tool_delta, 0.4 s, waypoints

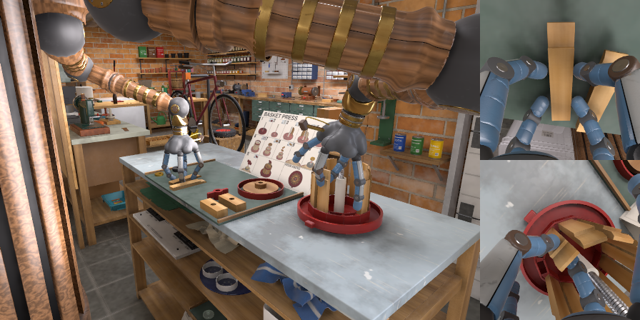R 236 298 852, -23 94 26, 79 2 61, 8, tips 0 -14 178, 116 0 177, 0 14 178, -115 0 177. L -239 413 1241, 1 100 0, 100 0 8, 55, tips 0 37 179, 37 0 179, 0 -37 179, -38 0 179. Base. Camera 439, 0 27 96, 100 2 0

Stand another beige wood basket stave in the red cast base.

R500500501500500500492t500512493i500500500m500482489r499500500 L500500501500500500488t500491500i492500500m500508500r508500500 B500500500
